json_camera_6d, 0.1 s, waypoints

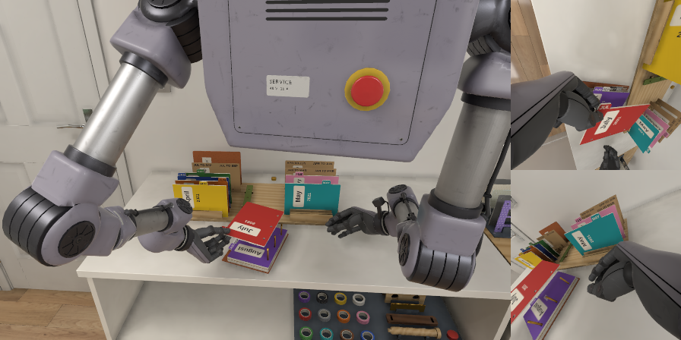R 221 166 992, -87 42 25, 12 -32 94, 4, tips 15 37 125, 21 57 125, 5 57 125, -12 57 122, -30 58 110. L -82 176 947, 82 -23 52, 12 -82 -56, 0, tips 15 -41 123, 21 -54 124, 5 -52 125, -12 -42 56, -28 -39 51. Base. Camera 690, -2 -89 -46
{"right": {"position": [0.221, 0.166, 0.992], "rotation": [-0.474, -0.848, -0.235, 0.116, -0.325, 0.939], "gripper": 0.004, "thumb": [0.015, 0.037, 0.125], "index": [0.021, 0.057, 0.125], "middle": [0.005, 0.057, 0.125], "ring": [-0.012, 0.057, 0.122], "little": [-0.030, 0.058, 0.110]}, "left": {"position": [-0.082, 0.176, 0.947], "rotation": [-0.555, -0.519, 0.650, 0.120, -0.823, -0.555], "gripper": 0.000, "thumb": [0.015, -0.041, 0.123], "index": [0.021, -0.054, 0.124], "middle": [0.005, -0.052, 0.125], "ring": [-0.012, -0.042, 0.056], "little": [-0.028, -0.039, 0.051]}, "base": [0.000, 0.000, 0.000]}

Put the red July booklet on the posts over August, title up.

{"right": {"position": [0.221, 0.166, 0.992], "rotation": [-0.474, -0.848, -0.236, 0.115, -0.325, 0.939], "gripper": 0.004, "thumb": [0.015, 0.037, 0.125], "index": [0.021, 0.057, 0.125], "middle": [0.005, 0.056, 0.125], "ring": [-0.012, 0.058, 0.122], "little": [-0.031, 0.058, 0.110]}, "left": {"position": [-0.075, 0.188, 0.952], "rotation": [-0.549, -0.529, 0.648, 0.126, -0.818, -0.561], "gripper": 0.001, "thumb": [0.020, -0.072, 0.107], "index": [0.020, -0.037, 0.117], "middle": [0.005, -0.036, 0.115], "ring": [-0.012, -0.042, 0.056], "little": [-0.027, -0.039, 0.051]}, "base": [0.001, 0.000, 0.001]}
